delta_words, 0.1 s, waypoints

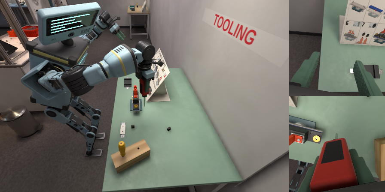R 5 452 585, 0 100 -1, 53 0 -85, 42. L -185 403 1236, 65 76 -6, -9 0 -100, 58. Base. Camera 1590, 1 66 75, 100 -1 0

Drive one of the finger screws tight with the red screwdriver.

R left 3 up 11 away 125 cw 3 close 10 L down 1 tipaway 0 B500500500
